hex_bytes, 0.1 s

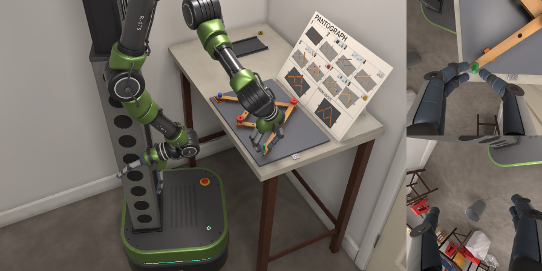R -266 1151 992, -52 85 -14, 85 52 -1, 126, tips 0 -75 146, 12 74 147, -12 74 147. L 163 1006 1004, -8 100 2, 94 7 32, 17, tips 0 18 146, 12 -17 147, -12 -16 146. Base. Camera 1869, -3 69 73, 100 4 0

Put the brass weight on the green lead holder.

8008008008008008000008008008008008008008008008008027FD7D9800800800DC8800800800800800800800800800800800800
